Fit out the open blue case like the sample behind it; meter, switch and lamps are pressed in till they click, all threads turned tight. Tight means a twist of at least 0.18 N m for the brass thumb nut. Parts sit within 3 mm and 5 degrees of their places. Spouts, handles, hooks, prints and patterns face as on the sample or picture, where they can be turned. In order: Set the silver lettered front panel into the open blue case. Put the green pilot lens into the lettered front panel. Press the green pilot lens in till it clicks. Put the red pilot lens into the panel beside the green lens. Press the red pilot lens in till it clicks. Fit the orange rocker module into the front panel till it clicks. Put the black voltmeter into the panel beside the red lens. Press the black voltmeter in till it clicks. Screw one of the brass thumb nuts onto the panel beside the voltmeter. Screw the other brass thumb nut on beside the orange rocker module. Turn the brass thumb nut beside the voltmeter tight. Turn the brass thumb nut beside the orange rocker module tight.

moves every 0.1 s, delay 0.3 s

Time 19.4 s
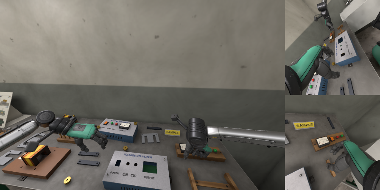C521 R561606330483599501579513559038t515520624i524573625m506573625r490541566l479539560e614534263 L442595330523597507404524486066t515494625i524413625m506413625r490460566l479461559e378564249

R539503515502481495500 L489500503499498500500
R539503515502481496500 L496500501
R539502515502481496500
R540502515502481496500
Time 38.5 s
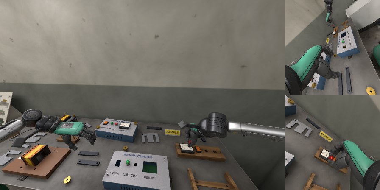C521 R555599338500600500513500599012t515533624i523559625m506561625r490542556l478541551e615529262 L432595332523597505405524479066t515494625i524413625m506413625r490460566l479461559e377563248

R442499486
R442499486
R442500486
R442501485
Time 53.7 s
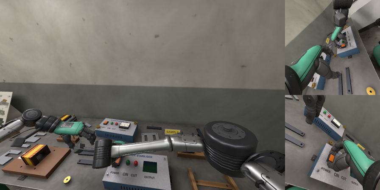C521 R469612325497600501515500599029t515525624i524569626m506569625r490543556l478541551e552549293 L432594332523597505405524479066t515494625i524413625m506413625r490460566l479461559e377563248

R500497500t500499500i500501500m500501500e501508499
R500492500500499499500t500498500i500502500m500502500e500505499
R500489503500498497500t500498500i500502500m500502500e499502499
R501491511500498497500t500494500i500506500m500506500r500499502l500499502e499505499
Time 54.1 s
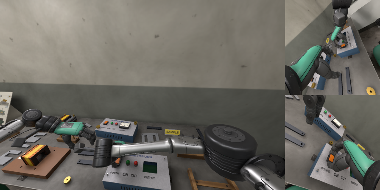C521 R469612325497600500514501599032t515523624i524570626m506571625r490543556l478541551e553553292 L432595332524597505405524478066t515494625i524413625m506413625r490460566l479461559e377563248

R502496519t500494500i500506500r500498503l500499503e498503500
R502503519r500498507e500505499
R502508513r500500504l501499505e500504499
R501512505r500499503
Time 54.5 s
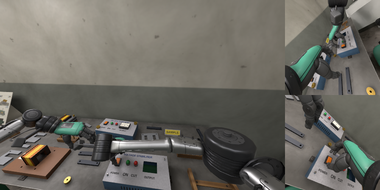C521 R470609331500600500512500599043t515518624i524576626m506576625r490542558l478540553e552554292 L432595332524597505405524478066t515494625i524413625m506413625r490460566l479461559e377563248

R501515502r500500502l500500503
R501518501t500505500l500500502
R502521501t501506500r500500502l500500502
R503522501r500500502
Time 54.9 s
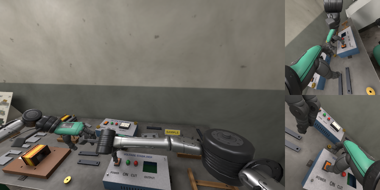C521 R470610333499600499512501599049t514512624i524577625m506577625r490541563l478540557e552555293 L432595332523597505405524479066t515494625i524413625m506413625r490460566l479461559e377563249

Rt503507501
Rt503507501
Rr500499501
R502518501503500498500
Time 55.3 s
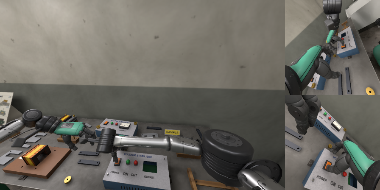C521 R469611334498600497512503599047t513514623i524577625m506577625r490541565l478539559e551556293 L432595332523597505405524479066t515494625i524413625m506413625r490460566l479461559e377563249

Rt504507502
hold
R502514501t504500502i500507500m500507501
R502507501t504495501i500510500m500511501
R505497501t504493500
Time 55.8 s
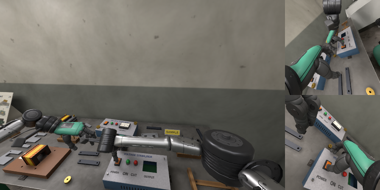C521 R469611334498600497511503599047t514515625i524577625m506577625r490540566l478540559e552556293 L432595332523597505405524479066t515494625i524413625m506413625r490460566l479461559e377563249

R510485502t503492500
R523480504t500493500
R541486507t498497499
R554496509t497499499e550498496
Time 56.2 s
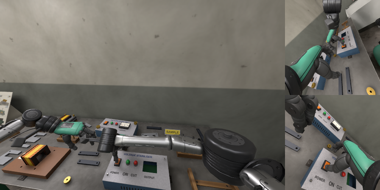C522 R472609333500600498512502599062t518509625i524587626m506587626r490540566l478540559e554554292 L432595332524597505405524478066t515494625i524413625m506413625r490460566l479461559e377563247

R558500511e554501491
R558501511
R557500511
R557500510
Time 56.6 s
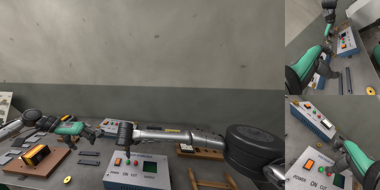C521 R491605337500600500512500599066t516506625i524587625m506588626r490540566l478540559e571552291 L432594332524597505405524479066t515494625i524413625m506413625r490460566l479461559e377563248

R557500510
R557500510
R557501511
R557500511
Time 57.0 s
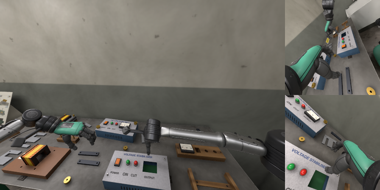C521 R517605342500600500512500599066t515506624i524587625m506588626r490540566l478540559e591550284 L432595332524597505405524479066t515494625i524413625m506413625r490460566l479461559e377563248

R558500510
R557500510
R557500510
R554503510
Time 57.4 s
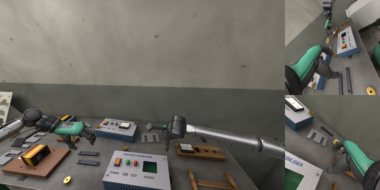C521 R540606346500600500512500599066t515506624i524587625m506588626r490540566l478540559e606549273 L432595332524597505405524478066t515494625i524413625m506413625r490460566l479461559e377563248

R549509509
R536517507
R519524503
R506527501
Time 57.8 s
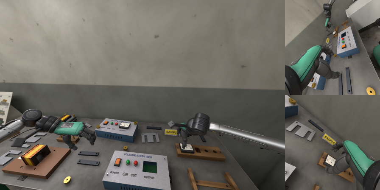C521 R560608350500600500512500599066t515506624i524587625m506588626r490540566l478540559e615548263 L432595332524597505405524479066t515494625i524413625m506413625r490460566l479461559e377563248

R500525500
R499520500
R500517499
R500512500
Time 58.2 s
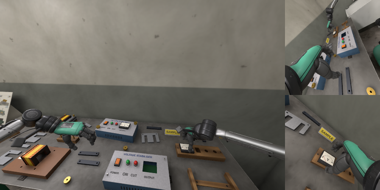C521 R563618351500600499512501599066t515506624i524587625m506588626r490540566l478540559e615551262 L432595332523597505405524478066t515494625i524413625m506413625r490460566l479461559e377563248

R500506500
hold
hold
hold
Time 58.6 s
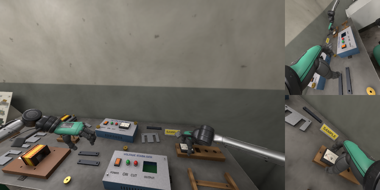C521 R563622351500600499512501599066t515506624i524587625m506588626r490540566l478540559e614554262 L432595332523597505405524479066t515494625i524413625m506413625r490460566l479461559e377563248

hold
Rt500505500i500495500m500495500
hold
Rm500495500
Rt500504500i500495500m500494500
Rt500504500i500495500m500494500
Rt500504500i500495500m500494499
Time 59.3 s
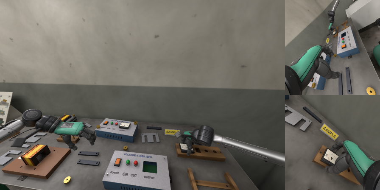C521 R563622351500600500512500599057t515510624i524583625m506583626r490540566l478540559e614554262 L432595332523597505405524479066t515494625i524413625m506413625r490460566l479461559e377563248

Rt499500500i500499500m500499499
Rt500508499i499497499m500496498r500500499
Rt501516498i499493499m500493498r500500497l501500497
Rt501521497i499490499m500490498
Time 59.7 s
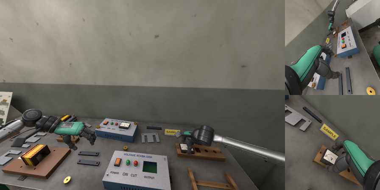C521 R563622351500600500512500599052t515512625i524579626m506579626r490540566l478540559e614553262 L432595332523597505405524479066t515494625i524413625m506413625r490460566l479461559e377563248

R500496500r500500497
R500489500t501521497i499489499m500488498r500500497l501500498
R500479500l501500498
R500471500r500500497l500500498
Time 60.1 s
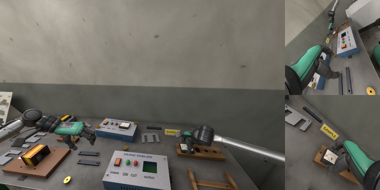C521 R563622351500600499512501599050t515514624i524579625m506579625r490540563l479540557e614553262 L432595332523597505405524479066t515494625i524413625m506413625r490460566l479461559e377563248

R497463498r500500497l500500498
R490457494
R478463488r500501498l500501498
R464478481
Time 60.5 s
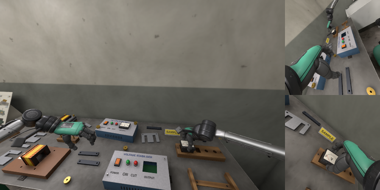C521 R563611350500600500512500599050t515513624i523578625m507578625r490540560l479540554e616550261 L432595332523597505405524479066t515494625i524413625m506413625r490460566l479461559e377563248

R455492476
R452498474r500501499l500501499e487499517
R451499474e485498519
R451500474
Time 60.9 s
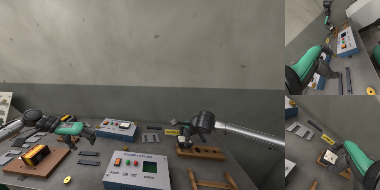C521 R550601344500600500512500599050t515513624i523578625m507578625r490541558l479541552e614547264 L432595332523597505405524479066t515494625i524413625m506413625r490460566l479461559e377563248

R452500474r499501499l500501499
R452501474
R452500474
R453500475
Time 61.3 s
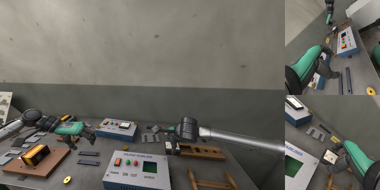C521 R531601333500600500512500599050t515513624i523578625m507578625r490541557l478542551e607547272 L432595332523597505405524479066t515494625i524413625m506413625r490460566l479461559e377563248

R460502478
R470506484
R482509490
R492510495
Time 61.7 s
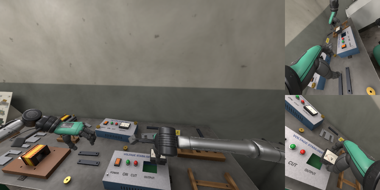C521 R511602322500600500512500599050t515513624i523578625m507578625r490542556l478542551e595549282 L432595332523597505405524479066t515494625i524413625m506413625r490460566l479461559e377563248

R498508498
hold
hold
hold
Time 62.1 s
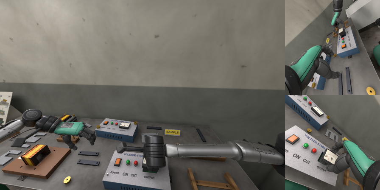C521 R508605320500600500512500599050t515513624i523578625m507578625r490542556l478542551e590551284 L432595332523597505405524479066t515494625i524413625m506413625r490460566l479461559e377563248

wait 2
R499502502501500500500
R498505504
R498508503
R499507502
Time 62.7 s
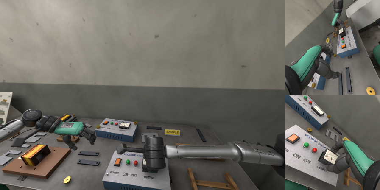C521 R508606321500600500512500599050t515513624i523578625m507578625r490542556l478542551e590551284 L432595332523597505405524479066t515494625i524413625m506413625r490460566l479461559e377563248

R500504500
hold
R500500499
hold
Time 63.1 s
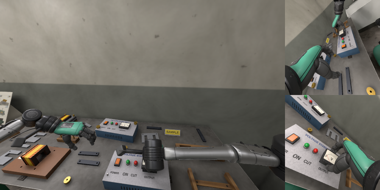C521 R507608322500600501512499599050t515513624i523578625m507578625r490542556l478542551e589553284 L432595332523597505405524478066t515494625i524413625m506413625r490460566l479461559e377563248

hold
R500504500
R500508500
R500510500t503522497i500490499m499490498r500501499
R500509500
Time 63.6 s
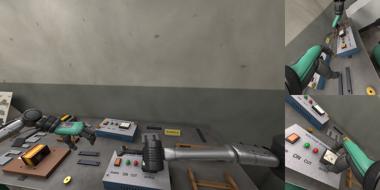C521 R507609322500600501512499599049t515513624i523578625m507578625r490542556l478542551e589553284 L432595332523597505405524479066t515494625i524413625m506413625r490460566l479461559e377563248

R500506500
hold
hold
hold
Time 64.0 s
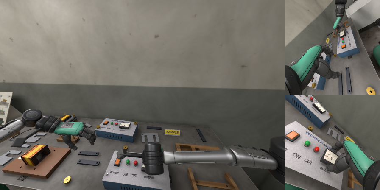C521 R507613321500600500512499599050t516514625i524578626m506578626r490543556l478542551e589554284 L432595332523597505405524479066t515494625i524413625m506413625r490460566l479461559e377563248

hold
Rt501516498i499492499m499492498
R500498500t500505500i500497500m500497500
R500497500t500499500i500501500m500501500
R500496500t500499500i500502500
R500492501t500499500i500502500m500502500
R501488504t500498500i500502500m500502500
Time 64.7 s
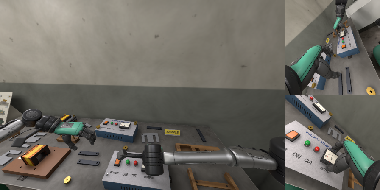C521 R507612322500600501512499599052t516512625i524579626m506579626r490543556l478542551e589554284 L432595332523597505405524479066t515494625i524413625m506413625r490460566l479461559e377563248

R503490513t500495500i500505500m500506500r500499501l500499501
R504496521t500494500i500507500m500507500r500499502l501498504
R504502523t500496500r500500505l500499503
R503506518r500499504l501498506
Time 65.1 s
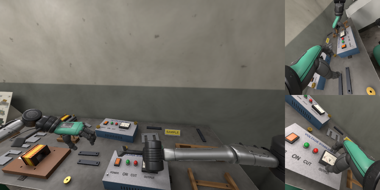C521 R508609325500600501512499599060t516509625i524583626m506583626r490542556l478542551e590552284 L432595332523597505405524479066t515494625i524413625m506413625r490460566l479461559e377563248

R502510510r500499507l500500503
R501512503l500500503
R501515500t500503500r500499505l500500502
R501518499r500500502
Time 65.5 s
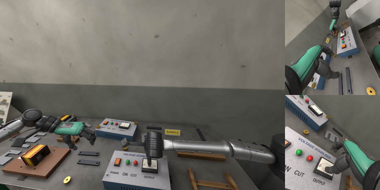C521 R509610332500600500512500599069t515503624i524588626m506587626r490541563l478540557e589552284 L432595332523597505405524479066t515494625i524413625m506413625r490460566l479461559e377563248

R501518499t500505500m500500499
Rt501506500l501500501
Rt501507501
Rt502508501
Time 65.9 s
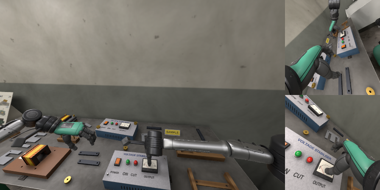C521 R508611333499600499512501599070t514502624i524588626m506587626r490540566l478540558e589553285 L432595332523597505405524479066t515494625i524413625m506413625r490460566l479461559e377563248

Rt502508501l500499501
R502512498503501498500t501510501i500496500m500494501 L503500500500501501500t500495500i500506500m500506500
R502504498t501514501i500490500m500489501 L509499497499503502500t500490500i500511500m500511500
R501494499503504498500t501514500i500490499m500488500 L520498491499507504500t500489500i500512500m500512500
R501484500503510499500t501513500i500489499m500494499 L531496484500512507500t500489500i500505500m500506500
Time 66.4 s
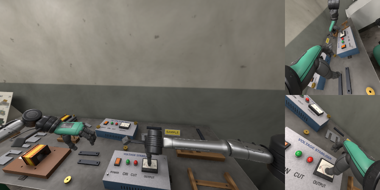C521 R508611332499600498511503599069t514503624i524588626m506587625r490541566l479539559e589553285 L432595332523597505405524479066t515494625i524413625m506413625r490460566l479461559e377563248

R500474500503515500500t500510500i500495500m500495500 L539495478500515509500t500497500i500505500m500505500
R500471499502518500500t500503500i500496500m500497500 L542494475500516510500t500497500
R500472499501520499500t500503500 L543495474500517509500t500498500i500502500
R499474500500520499500i500498500m500498500e482486509 L542496476500516509500t501485497i499507499m500507498r500500498l500500498
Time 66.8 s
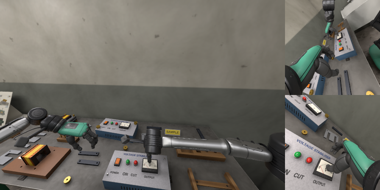C522 R509607331500600499521501598044t515517624i524575625m506576625r490541566l478539560e587551285 L441594326517599502402517490043t515482625i524424625m506424625r490460566l479461559e377560251

R500475502500520500500t501510498i499494499m500495498r500500498l501500498e483476508 L536497480500514508500t500497500i500502500m500502500r500500499l500500501
R503479505500520500500t500501500i500499500m500499500r500499500l501500500e486470506 L526497486500510505500t499501500i500499500m500499500r500500501l500500501
R507483508500520500500i500501500m500501500r500500501e487468504 L515498491499506503500r500500501l500500501
R510489511500520500500r500500501l500500501e486471503 L506499495i500498500
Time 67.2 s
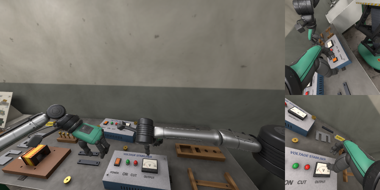C521 R509595331500600500549500587035t515522624i524572625m506572625r490541566l478539560e580545289 L459592316502600500401502515027t516473623i523430625m506431624r490460565l479461558e383566261

R513493515500520500500e489473501
R515497519500520500500e488480501 L500500500
R516499520500520500500e488491502
R517499521500520500500
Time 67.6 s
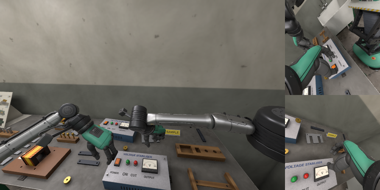C521 R513590336500600500572500570036t515521624i524572625m506572625r490540566l479539560e575533290 L462591313499600499402499520037t515479624i523427625m506427625r490460566l479461560e385568265

R517500519500519500500
R516500519500518500500e489497502
R513500516500515500500e489493501
R509499512500511500500
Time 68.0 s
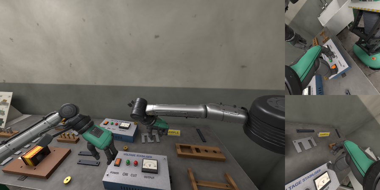C521 R518590343500600500587500550036t515521624i524572625m506572625r490540566l479539560e571531291 L463592313499600499402499520037t515479624i523427625m506427625r490460566l479461560e385568265

R505499506500507500500
hold
hold
hold
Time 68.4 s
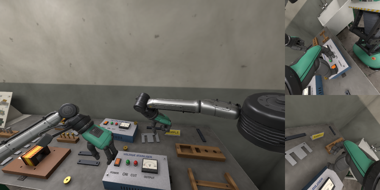C521 R523590349500600500595500532036t515521624i524572625m506572625r490540566l479539560e568530291 L463591313499600499402500520037t515479624i523427625m506427625r490460566l479461560e386568265

hold
B500505500
B499514500
B498525500
B496534501
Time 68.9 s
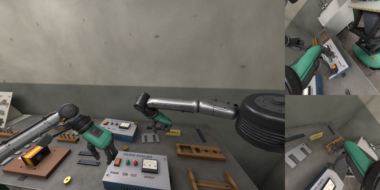C521 R523590349500600500595500531036t515521624i524572625m506572625r490540566l479539560e567530292 L462591313499600499402499520037t515479624i523427625m506427625r490460566l479461560e385568265

R495499500 B496542501
B495548501
B495551500
B495552500
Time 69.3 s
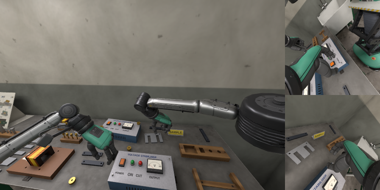C521 R523590349500600500595500531036t515521624i524572625m506572625r490540566l479539560e567530291 L462592313499600499402499520037t515479624i523427625m506427625r490460566l479461560e385568265

B495551500
B495549501
B496544501
B497536501
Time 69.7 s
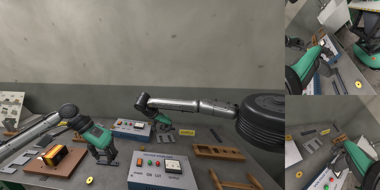C521 R523590349500600500595500531036t515521624i524572625m506572625r490540566l479539560e565530292 L463592313499600499402500520037t515479624i523427625m506427625r490460566l479461560e383568265

B497527500
B498517500
hold
hold
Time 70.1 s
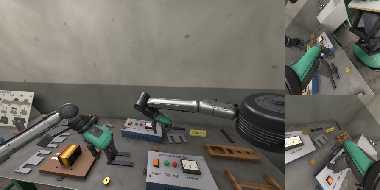C521 R524590349500600500595500531036t515521624i524572625m506572625r490540566l479539560e568530291 L463592313500600499402500520037t515479624i523427625m506427625r490460566l479461560e386568265

hold
hold
hold
hold
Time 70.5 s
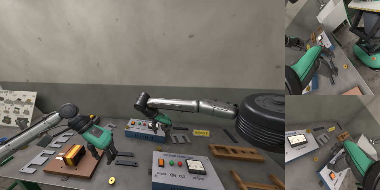C521 R523590349500600500595500531036t515521624i524572625m506572625r490540566l479539560e568530292 L463592313499600499402500520037t515479624i523427625m506427625r490460566l479461560e386568265

hold
hold
hold
hold
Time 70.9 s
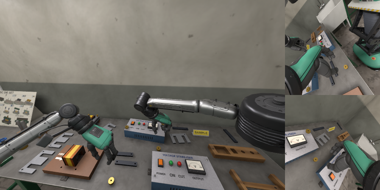C521 R524590349500600500595500531036t515521624i524572625m506572625r490540566l479539560e568530292 L463592313499600499402500520037t515479624i523427625m506427625r490460566l479461560e386568265

R500500500 L500501500
R500503504 L501508501
R500508508 L503517501
R500517512 L503528502501501499500
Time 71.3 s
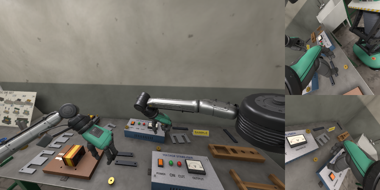C521 R523590349500600500595500531036t515521624i524572625m506572625r490540566l479539560e567530292 L463592313499600499402499520037t515479624i523427625m506427625r490460566l479461560e385568265

R500525513 L503535502
R500530509 L501533501
R500529505 L500525500
R500524502 L500513499
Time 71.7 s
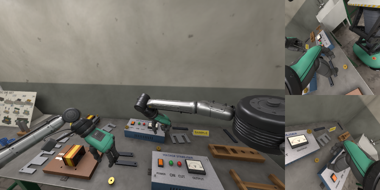C521 R523595353500600500595500531036t515521624i524572625m506572625r490540566l479539560e564534292 L463600314500600500402500521037t515479624i523427625m506427625r490460566l479461560e386571263

R501517500
R501508500
hold
R500500500
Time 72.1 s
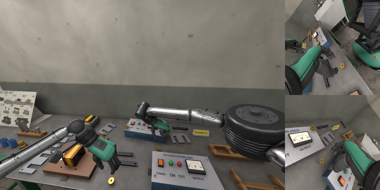C521 R524606355500600500595500531036t515521624i524572625m506572625r490540566l479539560e563539293 L464609314500600500402500521037t515479624i523427625m506427625r490460566l479461560e386573261

L500500500
hold
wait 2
R500506500 L500506500
R500513501 L501513500
